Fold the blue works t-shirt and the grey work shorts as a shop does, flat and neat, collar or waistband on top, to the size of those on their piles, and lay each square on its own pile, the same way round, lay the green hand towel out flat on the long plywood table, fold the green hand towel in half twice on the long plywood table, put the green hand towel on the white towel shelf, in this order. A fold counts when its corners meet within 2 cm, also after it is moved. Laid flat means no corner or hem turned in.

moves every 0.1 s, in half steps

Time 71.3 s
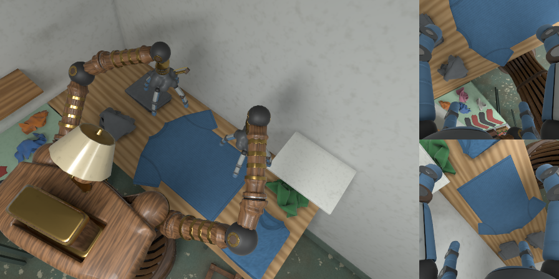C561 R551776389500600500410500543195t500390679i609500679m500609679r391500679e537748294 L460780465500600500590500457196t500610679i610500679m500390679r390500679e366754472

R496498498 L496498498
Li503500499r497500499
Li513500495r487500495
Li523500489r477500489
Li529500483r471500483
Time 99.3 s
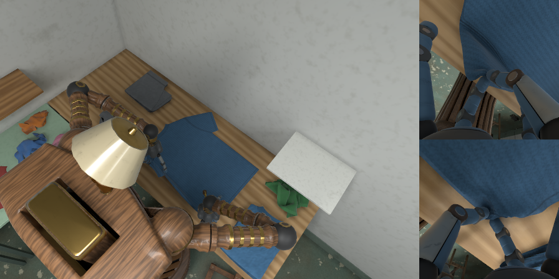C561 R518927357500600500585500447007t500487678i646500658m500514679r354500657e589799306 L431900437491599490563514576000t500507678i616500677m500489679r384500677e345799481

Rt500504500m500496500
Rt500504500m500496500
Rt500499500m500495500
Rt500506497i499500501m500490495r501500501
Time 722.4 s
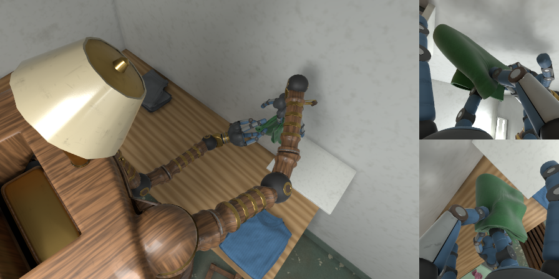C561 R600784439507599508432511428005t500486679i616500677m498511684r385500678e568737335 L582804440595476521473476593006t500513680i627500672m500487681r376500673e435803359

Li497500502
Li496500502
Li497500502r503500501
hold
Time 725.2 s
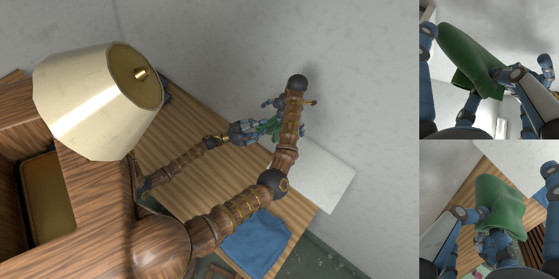C561 R600784439507599508432511428005t500486679i616500677m498511684r385500678e563731335 L582804440595477521474476593006t500513680i615500677m500487681r384500677e436806357

R492498503 L491498500 B501500496
L494498499
hold
hold
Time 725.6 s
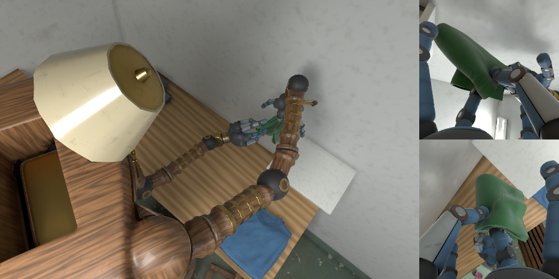C561 R601784439507599508432510428005t500486679i616500677m498511684r385500678e563730335 L582804440595476520474476593006t500513680i615500677m500487681r384500677e436805357

hold
hold
L497498497
hold
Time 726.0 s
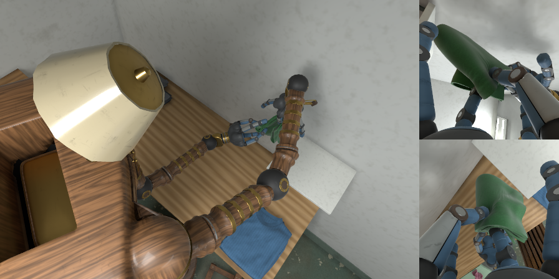C561 R600784439507599508432511428005t500486679i616500677m498511684r385500678e563730335 L582804440595476520474476593006t500513680i615500677m500487681r384500677e436805357

hold
hold
hold
hold
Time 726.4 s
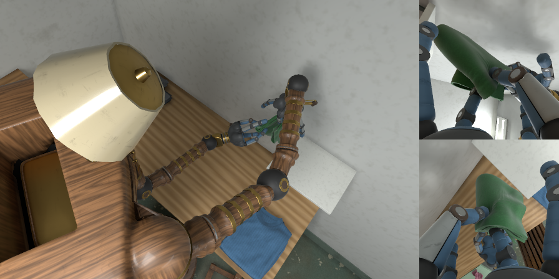C561 R601784439507599508432510428005t500486679i616500677m498511684r385500678e563730335 L582804440595476520474476593006t500513680i615500677m500487681r384500677e436805357

hold
hold
hold
hold
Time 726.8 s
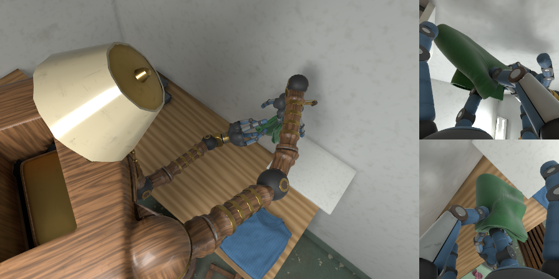C561 R601784439507599508432511428005t500486679i616500677m498511684r385500678e563730335 L582804440595476520474476593006t500513680i615500677m500487681r384500677e436805357

hold
hold
L498496499502500501500
R499496493503498499500 L500496500504502502500
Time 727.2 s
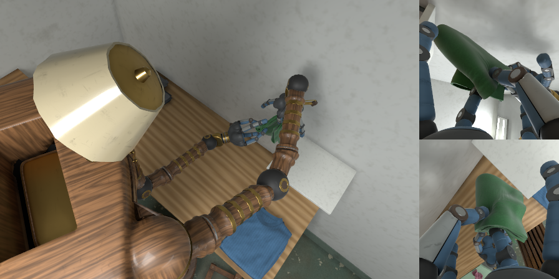C561 R601784439507599508432511428005t500486679i616500677m498511684r385500678e563730335 L582804440595476520474475593006t500513680i615500677m500487681r384500677e436806357

R500496491505496498500 L503494503507504503500
R502496490506496496500 L505492504513506506500
R506494487509494495500 L508490506516510507500
R507494484511492494500 L512490507518512508500
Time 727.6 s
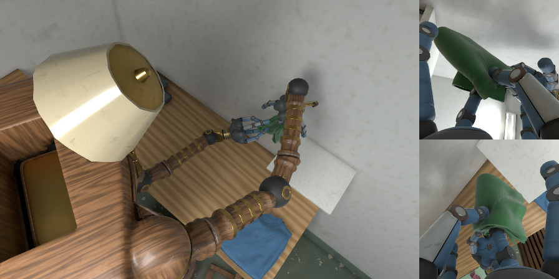C561 R602783438510598514435517426005t500486679i616500677m498510684r385500678e565734330 L584803442597479512481465592006t500513680i615500677m500487681r384500677e434807365

R511496481512490492500 L514490508519512511500
R510494482512490492500 L515490505519510511500
R511496481511492494500 L516488503520510509500
R513494480511492494500 L516488503522512510500
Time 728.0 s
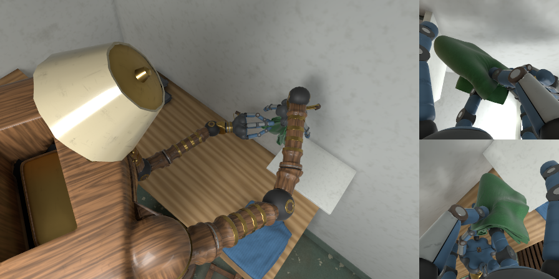C561 R605782435514596524442528423005t500486680i616500677m498510684r385500678e568739321 L588801443599486501492450586006t500512680i615500677m499487681r384500677e432808380

R514496478511490494500 L515490500522512510500
R513496480511490494500 L516490498520512509500
R514498478511492494500 L517490496519512511500
R517498477514492493500 L516490494519512511500
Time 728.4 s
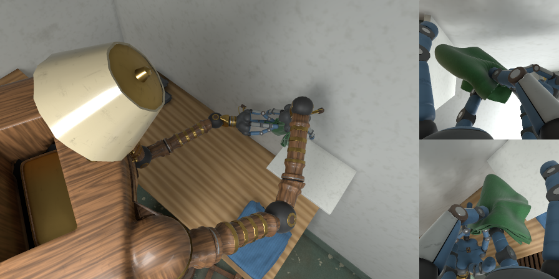C561 R609782431517593533449537422005t500485680i616500677m497510684r385500678e570744311 L593800443599494490504437577006t500512680i615500677m499487681r384500677e431807396

R517498477511492494500 L514490493520510509500e500486579
R517498477511492496500 L515490491520510509500e502484580
R519498478509492495500 L516492489519512511500e506482575
R522498475507494494500 L517490486519512511500e512478573
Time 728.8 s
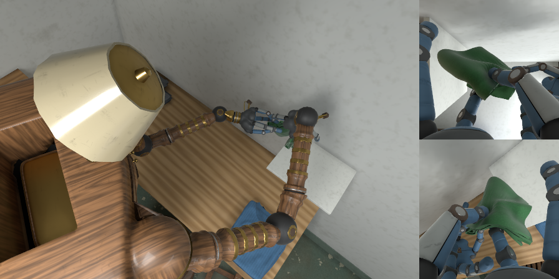C561 R614782427519589541456545423005t500485680i616500677m497510684r385500678e571749303 L597799441598504482515427566006t500511680i615500677m498486681r384500677e431805410

R523500473506496496500 L520490485520512509500
R524502469505496498500 L521490483520512509500
R526500470508496497500 L525492478522512510500
R527500468508496497500 L528490477522510510500
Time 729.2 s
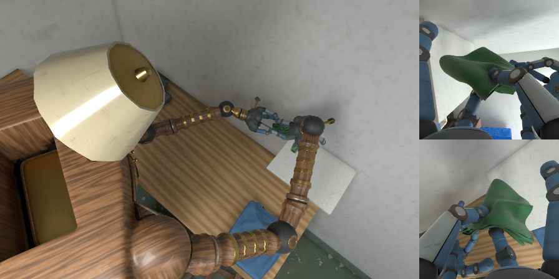C561 R620782421519587546459550423005t500485680i616500677m497510684r385500678e571751296 L602798437596515475526419552006t500511679i615500677m498486681r384500677e434800423

R530502467506496496500 L528490475519510511500
R530502467506496496500 L529492473519512511500
R530502465506496496500t500518490 L529492473520512509500
R532502466506496496500e498510479 L530490472520510509500
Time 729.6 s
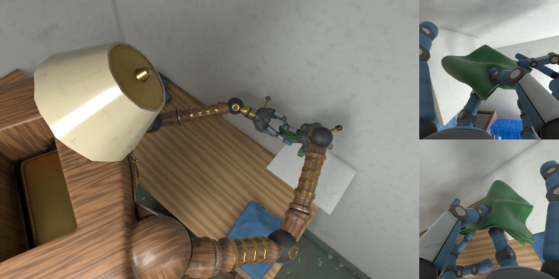C561 R627783415520584550463554424005t500485680i616500677m497510684r385500678e571754289 L610797432592526470536414537005t500511679i615500677m497486682r384500677e441793435

R533504464506496496500e497510481 L533490471520510509500
R533504464506496496500e498508479 L533492469519512511500
R534504462506496496500 L533492469521512511500
R534504462506496496500 L533492469522510510500
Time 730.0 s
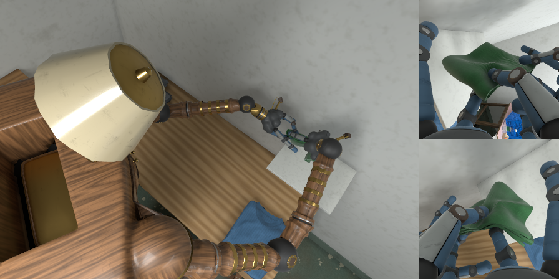C561 R636785408520581555467558426005t500485680i616500677m497510684r385500678e571757283 L618796426586538467546413520005t500510679i615500677m497486682r384500677e451785444

R533502464506496496500 L532492466520510509500
R533504464506496496500 L532494468520512509500
R533504464506496496500 L531494470520512509500
R533506464506496496500 L532494468519510511500
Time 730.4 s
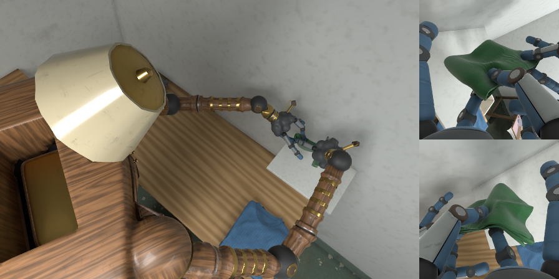C561 R644786401521578559471562427005t500485680i616500677m497510684r385500678e570758277 L625795419580549466553415502005t500510679i615500677m496486682r384500677e463775450

R532506466505496498500 L530496467516508509500
R532506466505496498500 L529496469513506506500
R535506465505498498500 L529496469511506505500
R533508464503498497500 L530496467511506505500
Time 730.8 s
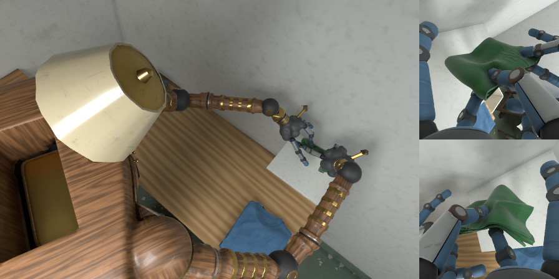C561 R652788393520576562474565429005t500485680i616500677m497510684r385500678e570758273 L633795412576556467557418491005t500510679i615500677m496485682r384500677e475768451

R533508464504498495500 L530494467509506504500
R535510465506498496500 L530496467509506504500
R536514463505496498500 L530496465511504505500
R536512463503496497500 L532496466511504505500
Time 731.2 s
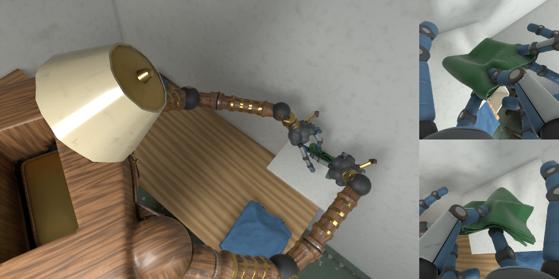C561 R661791386520573565477568431005t500485680i616500677m496510684r385500678e570758270 L641795405572562469560422483005t500510679i615500677m496485682r384500677e486761448

R536512463503498497500 L532496466509506504500
R535514465503498497500 L530496465509506504500
R528512471503498497500 L524496471509504504500
R521508477 L519498478507502503500
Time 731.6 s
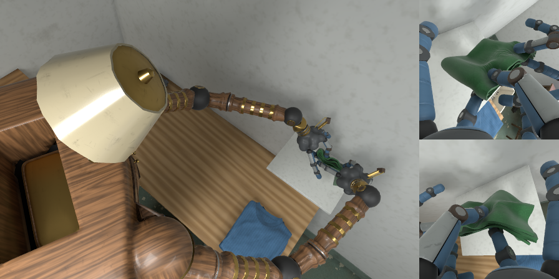C561 R669795379519571568479570432005t500485680i616500677m496510684r385500678e571757269 L648795398569566470561425475005t500510679i615500677m495485682r384500677e496754444

R511502485501500498500 L510496487
R506500492501500498500 L501496492502502501500
hold
L495498502
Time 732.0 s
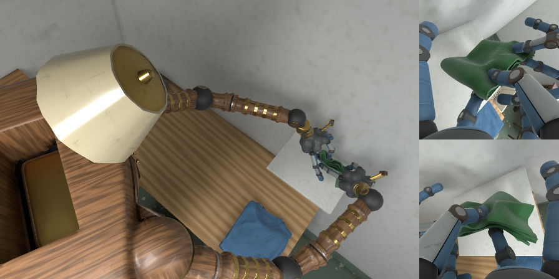C561 R671795377519571568480571432005t500485680i616500677m496510684r385500678e571756268 L650795396568567470562426474005t500510679i615500677m495485682r384500677e500751442

hold
hold
hold
hold
hold
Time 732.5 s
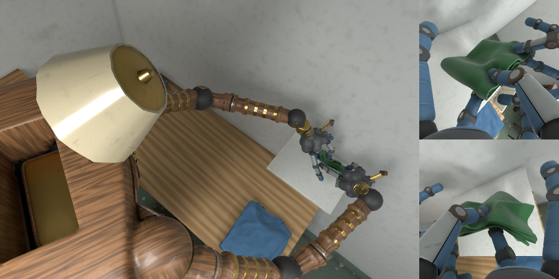C561 R671795377519571568480571432005t500485680i616500677m496510684r385500678e571756268 L650795396568567470562426474005t500510679i615500677m495485682r384500677e500751442

hold
hold
hold
hold
